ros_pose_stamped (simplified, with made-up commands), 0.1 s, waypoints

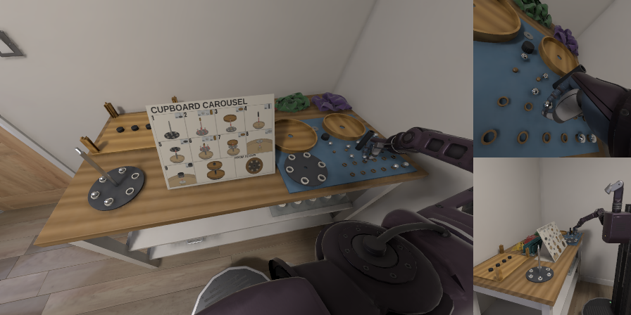R 268 -694 51, 1 2 -100, 78 -63 0, 7, tips 13 25 104, 14 52 106, 6 37 56, -8 34 51, -18 33 46. Base. Head -26 49. Camera 120 -40 527, 59 -29 -75, -45 -90 0
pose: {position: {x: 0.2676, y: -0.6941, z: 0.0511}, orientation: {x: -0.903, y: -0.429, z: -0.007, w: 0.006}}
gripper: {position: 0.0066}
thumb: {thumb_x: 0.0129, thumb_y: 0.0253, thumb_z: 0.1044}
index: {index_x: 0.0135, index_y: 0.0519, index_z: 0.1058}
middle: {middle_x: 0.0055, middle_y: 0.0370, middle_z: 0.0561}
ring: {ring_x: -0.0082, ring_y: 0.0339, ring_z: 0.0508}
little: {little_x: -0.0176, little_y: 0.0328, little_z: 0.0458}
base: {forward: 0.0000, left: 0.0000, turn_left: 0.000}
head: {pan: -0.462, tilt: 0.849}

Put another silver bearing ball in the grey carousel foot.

pose: {position: {x: 0.2810, y: -0.6436, z: 0.0713}, orientation: {x: -0.871, y: -0.490, z: -0.030, w: 0.018}}
gripper: {position: 0.0000}
thumb: {thumb_x: 0.0138, thumb_y: 0.0355, thumb_z: 0.1015}
index: {index_x: 0.0149, index_y: 0.0410, index_z: 0.1024}
middle: {middle_x: 0.0055, middle_y: 0.0369, middle_z: 0.0549}
ring: {ring_x: -0.0083, ring_y: 0.0339, ring_z: 0.0497}
little: {little_x: -0.0176, little_y: 0.0328, little_z: 0.0441}
base: {forward: 0.0001, left: 0.0001, turn_left: 0.000}
head: {pan: -0.456, tilt: 0.846}
